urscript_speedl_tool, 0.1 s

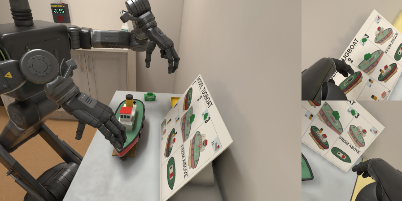R -124 340 391, 0 100 0, 100 0 -6, 96, tips 15 -12 123, 21 106 124, 4 106 125, -13 107 122, -28 104 102. L 41 235 668, 1 100 -1, -86 1 51, 84, tips 15 3 124, 24 -93 126, 6 -97 125, -10 -40 66, -21 -39 60. Base. Camera 552, 2 49 87, 100 -3 0

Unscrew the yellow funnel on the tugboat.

speedl(in_tool([0.000, 0.000, 0.000, 0.00, 0.00, 0.00]), a=5) # right
rq_move(0) # right
set_thumb([0.000, 0.000, 0.000]) # right
set_index([0.000, 0.000, 0.000]) # right
set_middle([0.000, 0.000, 0.000]) # right
set_ring([0.000, 0.000, 0.000]) # right
set_little([0.000, 0.000, 0.000]) # right
speedl(in_tool([0.028, 0.061, 0.045, 0.10, -0.02, 1.84]), a=5) # left
rq_move(86) # left
set_thumb([0.001, -0.035, 0.003]) # left
set_index([0.000, 0.039, 0.000]) # left
set_middle([0.000, 0.046, 0.000]) # left
set_ring([0.000, 0.000, 0.000]) # left
set_little([0.000, 0.000, 0.000]) # left
set_base([0.000, 0.000, 0.00])
